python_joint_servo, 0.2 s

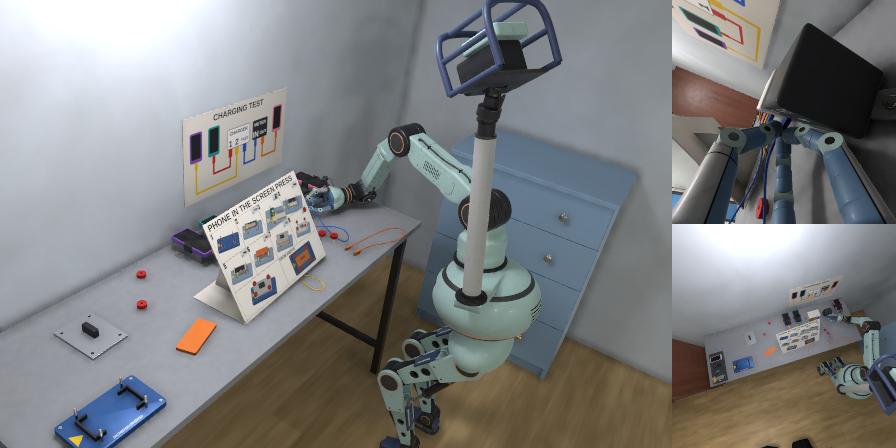R joints 21 62 82 98 85 30, 601 5 45, 50 86 -7, -10 -3 -100, 2, tips 0 -11 147, 1 6 143, -9 5 145. Torso joints 229. Base. Camera -390 1551 1072, 41 -75 -51, -84 -54 11
arm.servo_j([0.373, 1.088, 1.439, 1.708, 1.491, 0.532])
arm.gripper.move(0.002)
arm.move_thumb(0.000, -0.011, 0.147)
arm.move_index(0.001, 0.006, 0.143)
arm.move_middle(-0.009, 0.005, 0.145)
torso.move(0.229)
base.move(0.000, 0.000, 0.000)

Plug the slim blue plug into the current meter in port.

arm.servo_j([0.375, 1.073, 1.474, 1.721, 1.487, 0.511])
arm.gripper.move(0.013)
arm.move_thumb(0.000, 0.008, 0.135)
arm.move_index(-0.013, -0.006, 0.130)
arm.move_middle(0.012, -0.007, 0.130)
